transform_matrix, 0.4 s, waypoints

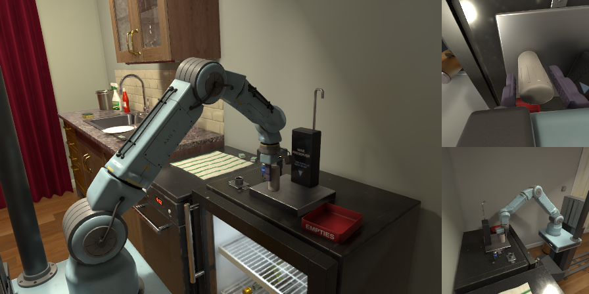R 630 46 86, 0 0 -100, 99 16 0, 51. Base. Camera -49 -628 474, 56 78 -28, 80 -59 -4
matrix: -0.157 0.988 -0.003 0.630 0.988 0.157 -0.004 0.046 -0.003 -0.003 -1.000 0.086; gripper: 0.051
base: 0.000 0.000 0.000

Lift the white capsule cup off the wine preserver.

matrix: 0.673 0.740 -0.003 0.637 0.740 -0.673 -0.004 0.066 -0.005 0.001 -1.000 0.087
base: -0.001 0.000 0.000
